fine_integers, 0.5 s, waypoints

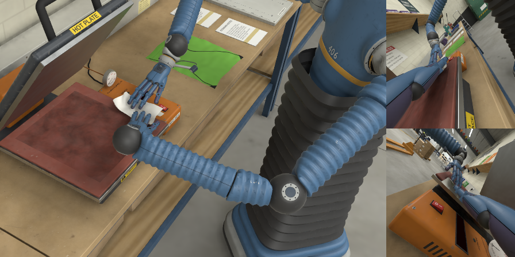R 682 -164 918, 23 22 -95, 69 65 32, 31, tips 62 120 84, 27 161 111, 4 172 117, -18 163 112. L 784 66 931, -8 -24 -97, 38 89 -25, 31, tips 62 -120 84, 27 -161 110, 5 -172 118, -19 -162 112. Camera 1073 1242 2157, -27 -68 -68, -95 28 11
68218,-16425,91761,11798,27357,4441,3076,6174,12036,8385,2736,16064,11124,364,17161,11706,-1806,16288,11161,78444,6610,93125,-6183,-30277,3976,3149,6190,-12001,8371,2698,-16075,11046,452,-17227,11772,-1867,-16242,11203

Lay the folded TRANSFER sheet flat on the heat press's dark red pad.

68212,-16423,91688,11821,27388,4378,3027,6205,12005,8390,2745,16062,11126,367,17069,12006,-1759,16205,11252,78458,6561,92004,-6176,-30281,3956,3139,6206,-11995,8373,2779,-16081,11124,453,-17147,11820,-1860,-16283,11172
